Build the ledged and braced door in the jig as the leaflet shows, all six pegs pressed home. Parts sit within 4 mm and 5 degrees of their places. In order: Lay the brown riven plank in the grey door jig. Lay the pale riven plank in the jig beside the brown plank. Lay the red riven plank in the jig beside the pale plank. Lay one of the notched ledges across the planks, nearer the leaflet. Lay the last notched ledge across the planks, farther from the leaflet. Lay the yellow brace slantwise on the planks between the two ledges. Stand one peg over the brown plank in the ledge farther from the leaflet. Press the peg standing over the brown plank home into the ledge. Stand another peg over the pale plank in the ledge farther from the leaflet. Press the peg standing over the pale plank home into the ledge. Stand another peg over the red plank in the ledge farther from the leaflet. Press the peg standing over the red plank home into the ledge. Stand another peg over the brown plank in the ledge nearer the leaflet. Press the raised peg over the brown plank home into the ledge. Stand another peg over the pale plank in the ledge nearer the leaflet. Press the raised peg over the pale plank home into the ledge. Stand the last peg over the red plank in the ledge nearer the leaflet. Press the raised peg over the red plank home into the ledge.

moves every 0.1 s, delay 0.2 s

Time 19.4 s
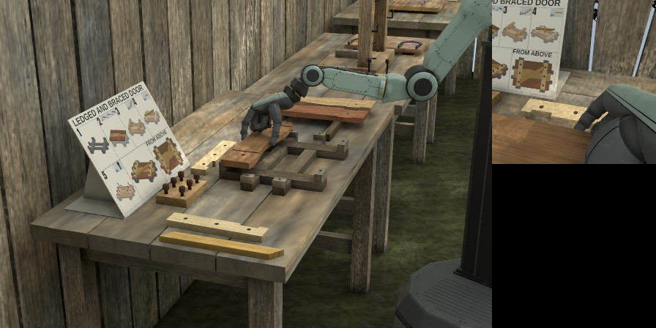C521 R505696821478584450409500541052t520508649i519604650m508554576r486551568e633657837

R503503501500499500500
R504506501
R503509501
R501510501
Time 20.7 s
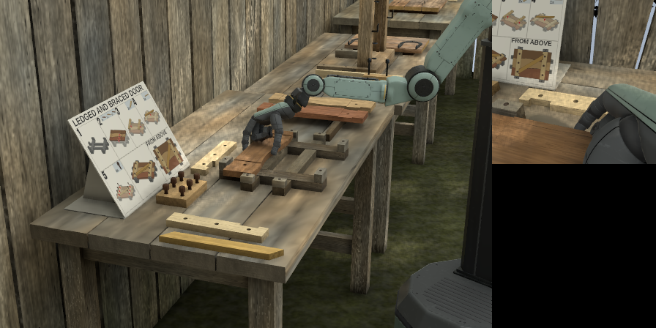C521 R506705821478584450408500540056t520506649i520607651m508554576r486551568e634658837

Rt500497500i500502500
Rt500492500i500507500m500499504r500499503
Ri500508500m500500507r500498507
Ri500504500m500500507r500497508
Rt500499500m500500507r500499507
Rm500499506r500499505
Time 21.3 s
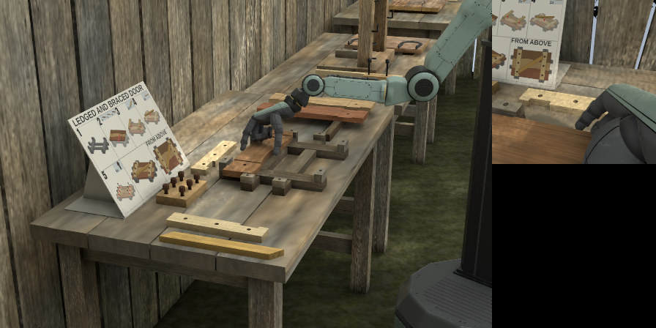C521 R506705821478584450408500540067t520498649i519615650m508554581r487549573e634658837

Rm500499505r500500503
hold
hold
R500491500500499500500
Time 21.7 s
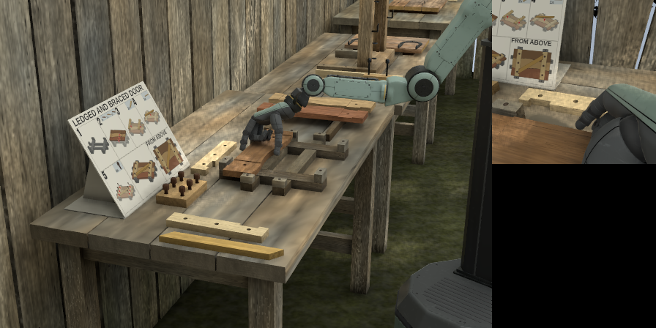C521 R506705821478584450408500540067t520498649i520614650m508553589r487548579e634658837

R502483503501498499500t500497500i500503500
R506481514504495498500t500495500i500505500
R511482525506491497500
R515485533508488497500
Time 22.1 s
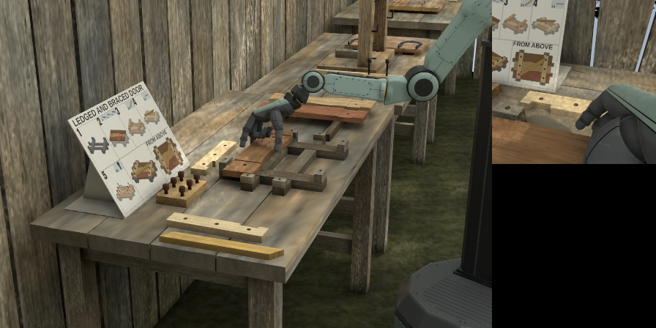C521 R507700822480585451407500538070t520496649i519617650m508553589r487548579e634657838

R517491537510486497500
R517495538511485497500
R517496537510485498500
R517496537510485498500
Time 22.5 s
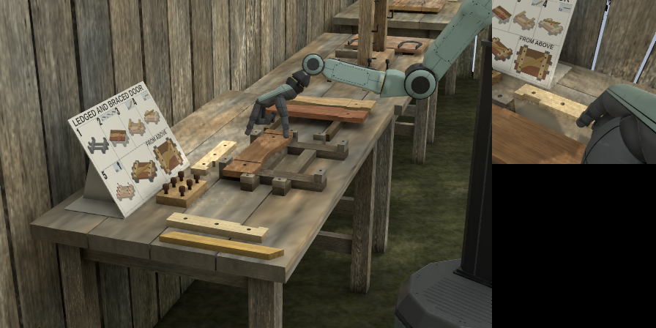C521 R515695840493592463401500517074t519493649i519619650m508553589r487548579e633656845

R518497538511485499500
R518498537511486500500
R519499537511486500500
R519499537511486500500
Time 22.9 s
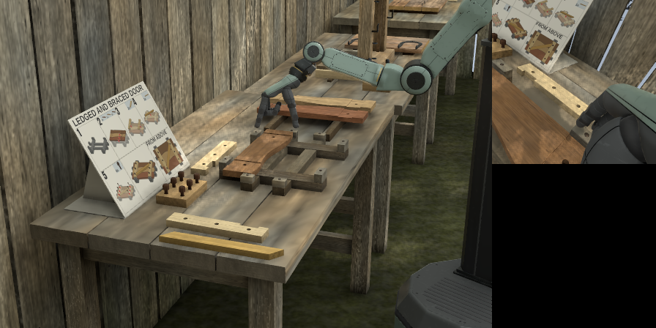C521 R522694855500597475400499497074t519493649i519619650m508553589r487548579e633655852

R519499537511486501500
R519498537511485502500
R520498537510485502500
R520499537510486503500
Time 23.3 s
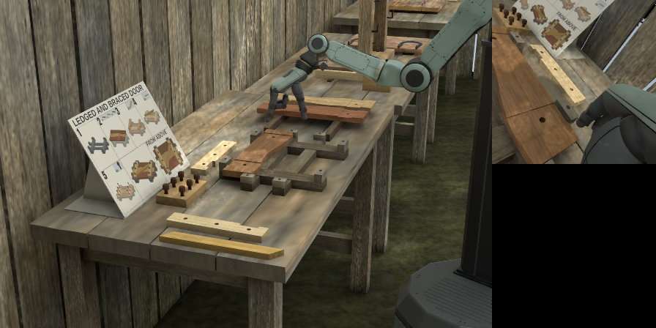C521 R530693873501600492403499475074t519493649i519619650m508553589r487548579e635655858

R520499537510486504500
R520499537510486504500
R520499537510486504500
R521500537509486505500
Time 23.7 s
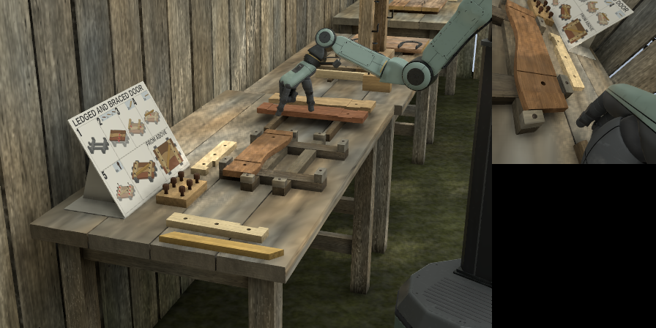C521 R539693890495600508411499454074t519493649i519619650m508553589r487548579e639656864

R521500538509486506500
R521499538509486506500
R521499538508485506500
R521499539508485507500
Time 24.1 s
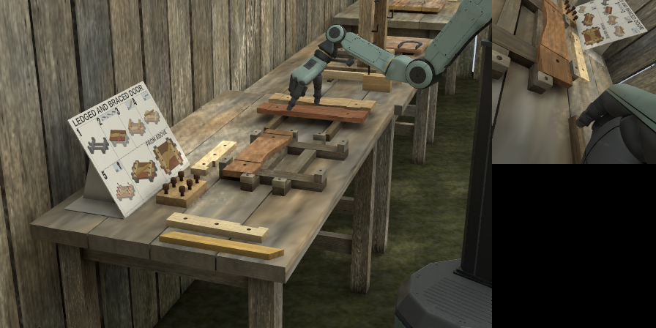C521 R548692908483597519423499436074t519493649i519619650m508553589r487548579e644656870

R521500539507486508500
R522501538507486508500
R522500539507486508500
R521502540506486509500
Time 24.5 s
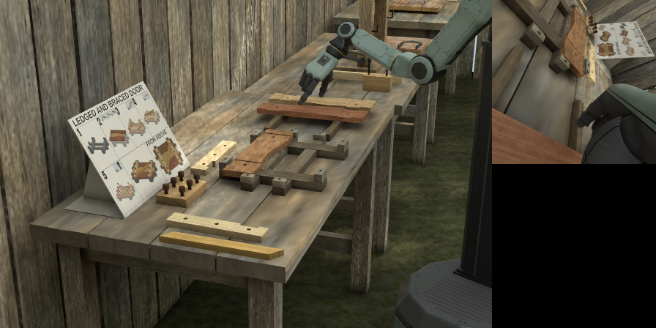C521 R556692926467591524440499420074t519493649i519619650m508553589r487548579e648654879

R521504540505486509500
R520506537505487508500
R518509532504489507500
R512512523503492505500
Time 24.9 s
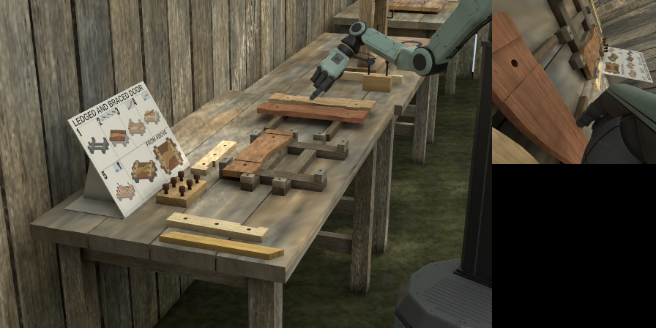C521 R565693943449583523459500409074t519493649i519619650m508553589r487548579e651647891

R507512513502495503500
R503507505
R501502501
hold
